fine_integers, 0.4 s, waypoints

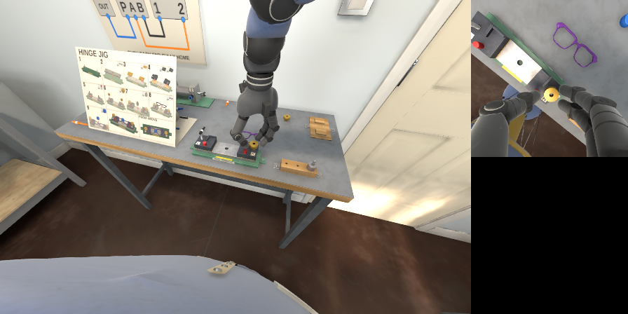R 493 115 86, 2 0 -100, 72 -70 2, 32, tips 0 -28 176, 15 27 178, -15 27 178. Base. Camera 127 28 426, 61 25 -75, 38 -93 0
49300,11514,8575,28835,12194,278,3208,0,-2777,17626,1517,2652,17821,-1517,2709,17842,0,0,0

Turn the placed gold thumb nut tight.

49269,11245,8572,22010,22397,173,3238,0,-2785,17622,1517,2660,17815,-1517,2718,17842,2,-1,-3
